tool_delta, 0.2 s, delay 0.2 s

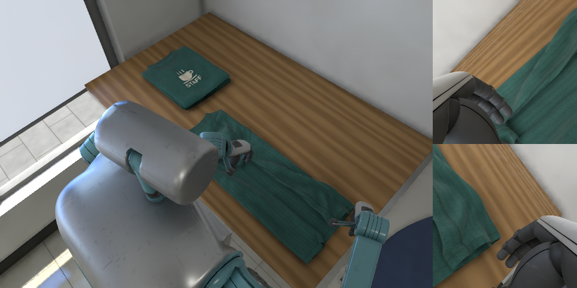R 370 1021 423, -2 100 -5, 46 5 88, 41, tips 15 19 124, 22 74 126, 4 75 126. L 28 986 639, 0 100 -1, -74 0 -67, 40, tips 15 -19 124, 21 -74 125, 4 -74 125. Base. Camera 1888, -4 80 59, 100 6 0

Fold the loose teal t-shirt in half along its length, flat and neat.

R499499500500500500499t500500500i500499501 L501500500500500500499t500500500i500500500 B530402475
